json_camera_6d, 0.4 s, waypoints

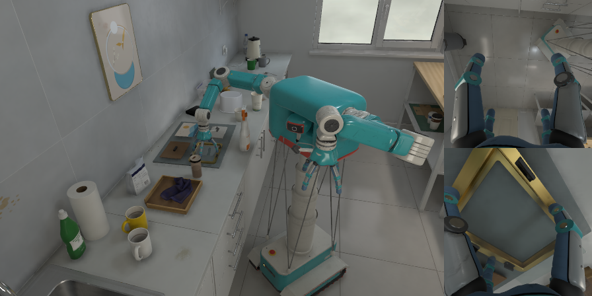R -95 12 1828, 4 89 44, -22 44 -87, 126, tips 0 -97 106, 69 0 124, 0 99 106, -70 0 123. L 322 100 1036, 5 85 53, -53 -42 74, 126, tips 0 73 123, 73 0 123, 0 -73 123, -73 0 123. Base. Camera 1852, -5 -85 -53
{"right": {"position": [-0.095, 0.012, 1.828], "rotation": [0.976, 0.057, -0.212, -0.215, 0.443, -0.870], "gripper": 0.126, "thumb": [0.000, -0.097, 0.106], "index": [0.069, 0.000, 0.124], "middle": [0.000, 0.099, 0.106], "ring": [-0.070, 0.000, 0.123]}, "left": {"position": [0.322, 0.100, 1.036], "rotation": [-0.847, 0.316, -0.427, -0.528, -0.424, 0.735], "gripper": 0.126, "thumb": [0.000, 0.073, 0.123], "index": [0.073, 0.000, 0.123], "middle": [0.000, -0.073, 0.123], "ring": [-0.073, 0.000, 0.123]}, "base": [0.000, 0.000, 0.000]}

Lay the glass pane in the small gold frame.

{"right": {"position": [-0.092, 0.008, 1.834], "rotation": [0.976, 0.071, -0.207, -0.217, 0.444, -0.869], "gripper": 0.126, "thumb": [0.000, -0.098, 0.105], "index": [0.054, 0.000, 0.127], "middle": [0.000, 0.098, 0.106], "ring": [-0.055, 0.000, 0.126]}, "left": {"position": [0.322, 0.100, 1.036], "rotation": [-0.848, 0.315, -0.427, -0.528, -0.424, 0.735], "gripper": 0.126, "thumb": [0.000, 0.073, 0.123], "index": [0.073, 0.000, 0.123], "middle": [0.000, -0.073, 0.123], "ring": [-0.073, 0.000, 0.123]}, "base": [0.000, 0.000, 0.000]}
